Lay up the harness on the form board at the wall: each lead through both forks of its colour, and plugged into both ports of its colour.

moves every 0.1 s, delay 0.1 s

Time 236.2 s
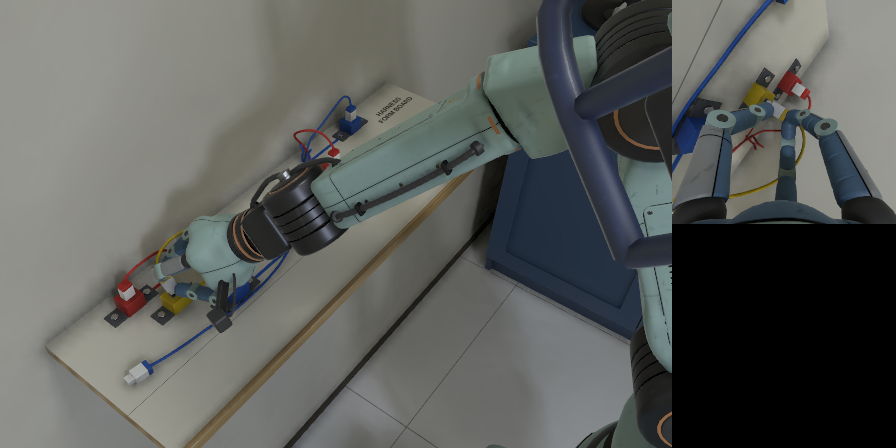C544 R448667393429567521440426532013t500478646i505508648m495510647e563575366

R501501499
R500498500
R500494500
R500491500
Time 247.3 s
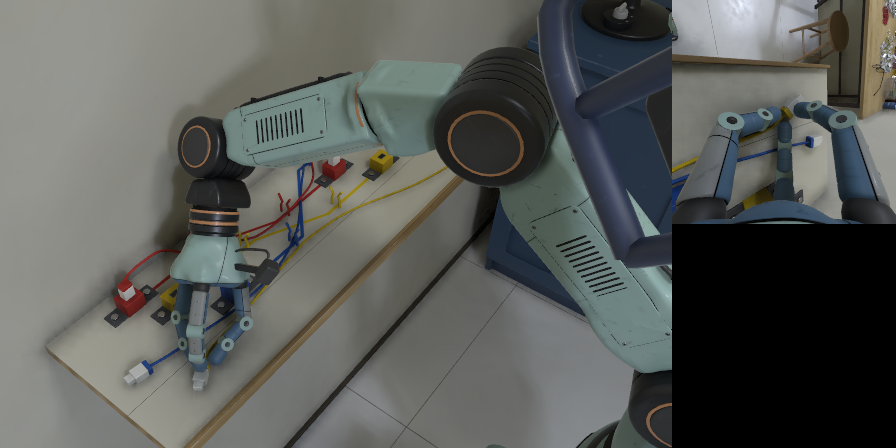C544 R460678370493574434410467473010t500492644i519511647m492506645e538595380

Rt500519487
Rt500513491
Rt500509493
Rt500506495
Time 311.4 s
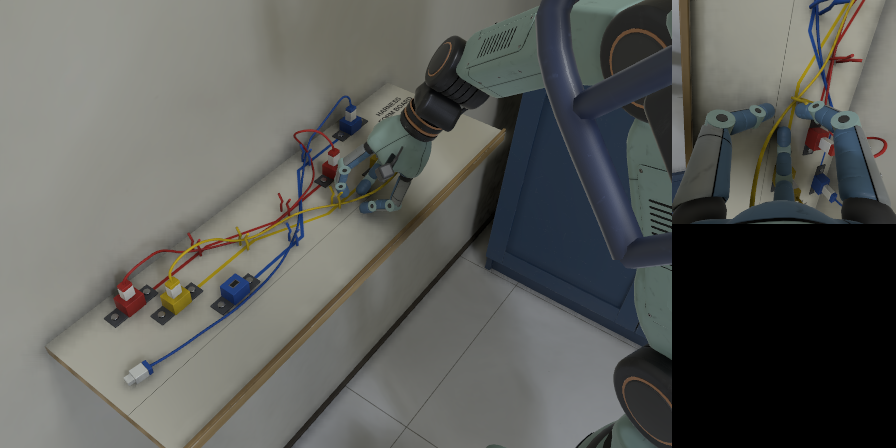C544 R509677443449586501449468580028t500479645i519513646m481511646e572575376

R502498498t500507497i489492495m511494495
R502494498t500497502i504501502m495503502
R502489497501500499500
R502483495501500498500
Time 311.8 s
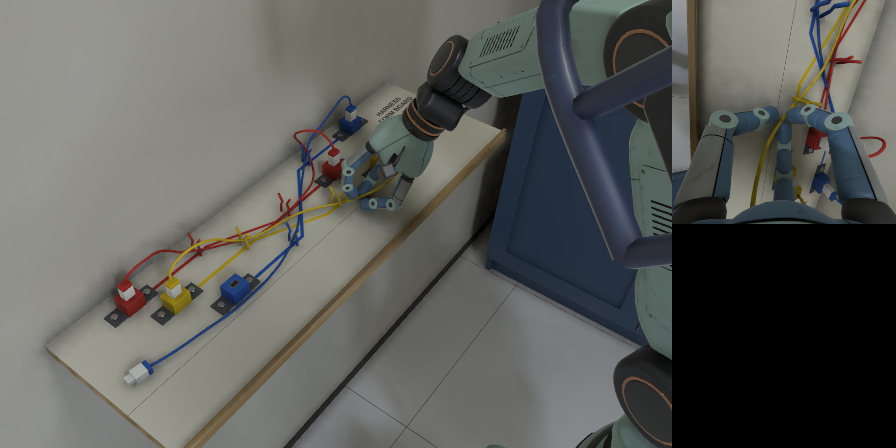C544 R509675442449586501449468580012t500483644i511507643m489507643e573574375

R502479492501499496500
R501475488502497493500
R498475483503495490500
R494477479504493487500
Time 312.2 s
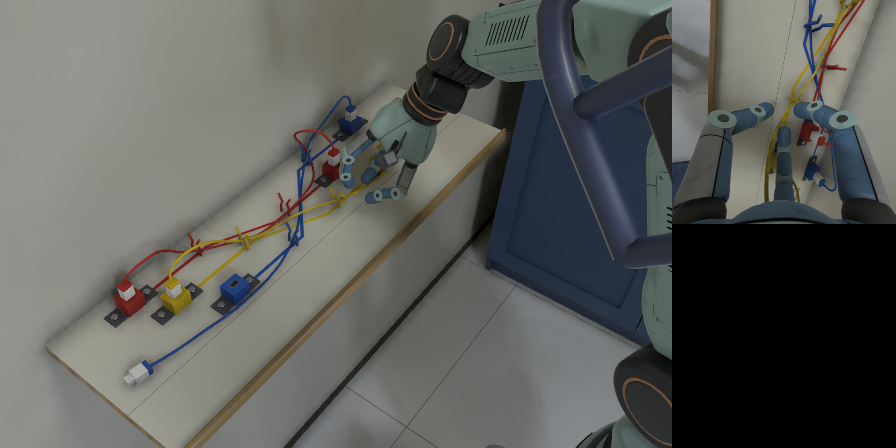C544 R510667438454589502445470578028t500478647i519511646m481511647e576572369

R492481479504493486500
R493486483503494487500
R495491489502496491500
hold
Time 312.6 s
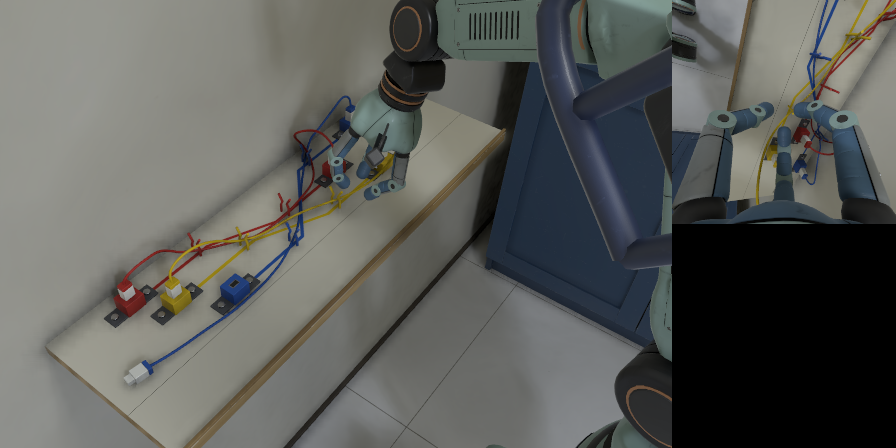C544 R508658430472596504432478570028t500478647i519511646m481511647e578571364

R500500499
hold
hold
R502501505499497500500t500501500m500499500
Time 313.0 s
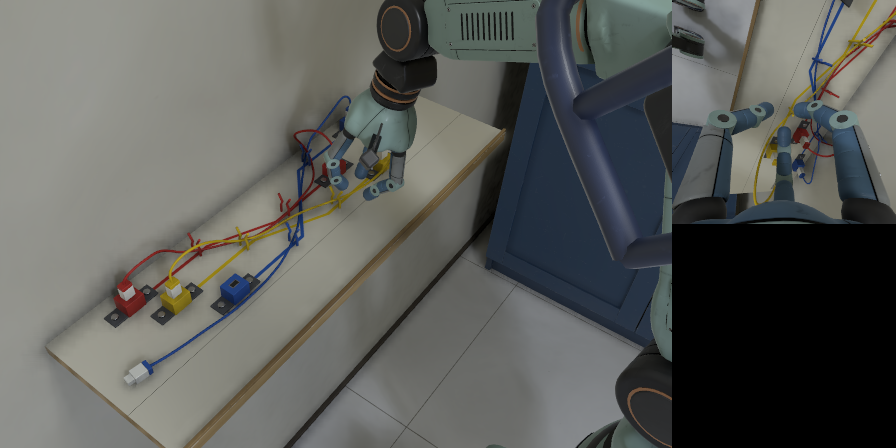C544 R508658429475597504431479569028t500478647i519511646m481511647e578571364

R506502511498493501500t500506497i493496497m507496497
R509504519496488501500t500503500i498499500m502498500
R512505524495485502500t500507497i492495496m508495496
R513507525496486502500t500498501i502501501m498501501
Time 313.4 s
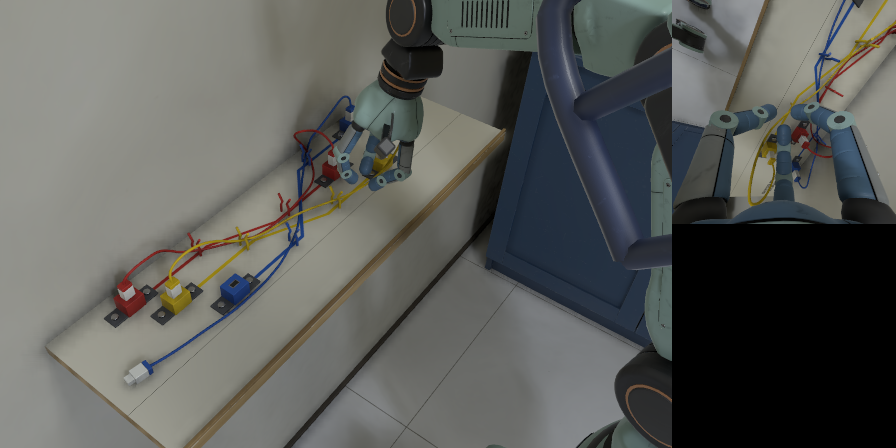C544 R511659434474596496422481560020t500482646i515509645m484509645e576572367

R513508522497488502500t500498501i502501501m498501501
R512510517498493501500
R511512512499497500500i501501501m499501501
R508510508
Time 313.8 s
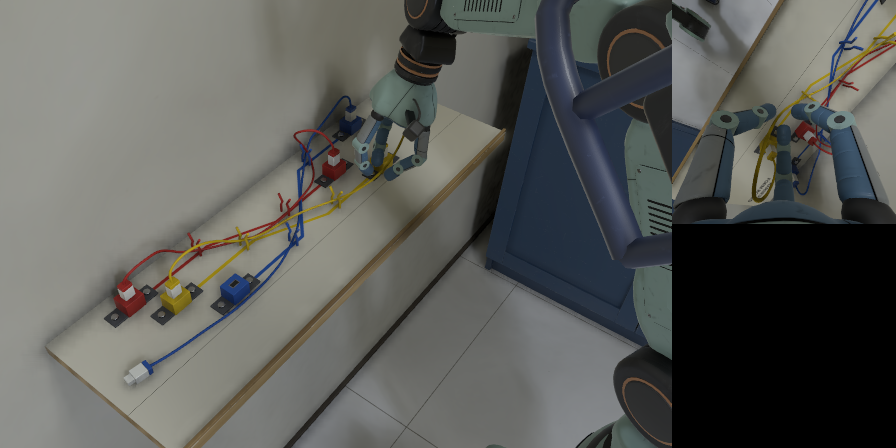C544 R516663443472595488415481549021t500481646i516509646m484509646e572575377

R506507505
R503504502
hold
R500500500
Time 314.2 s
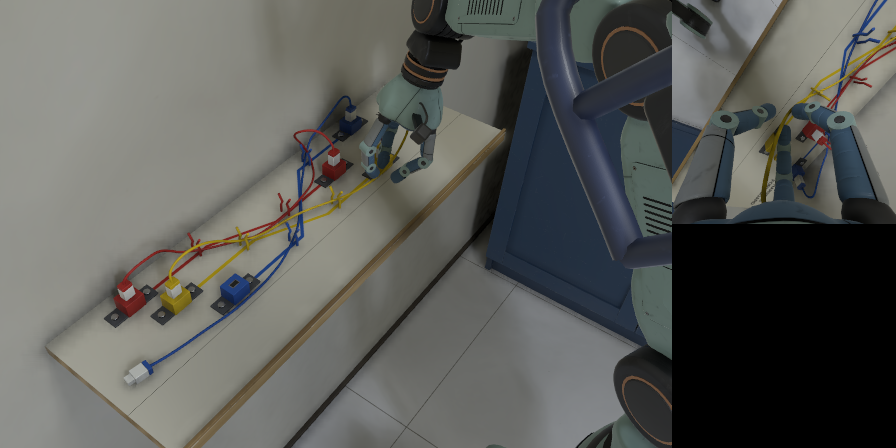C544 R518665445472595488415481549022t500481646i516510646m483510646e572576379

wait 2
Rt500505500i496498500m504498500
hold
Rt500505500i496498500m504498500
R500499500501500500500t500505500i496497500m504498500
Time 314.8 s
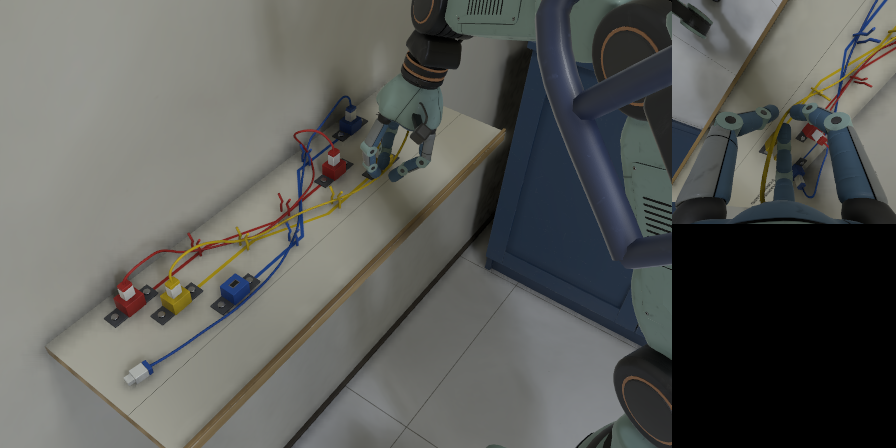C544 R518665445473595488415481549015t500485647i513508646m486508646e572576379

Rt500505500i496497500m504498500
R500499500500501501500t500502500i498499500m502499500
R502503500499502503500t500507497i491495495m509495495
R504509500498504505500t500513493i483490490m516490490
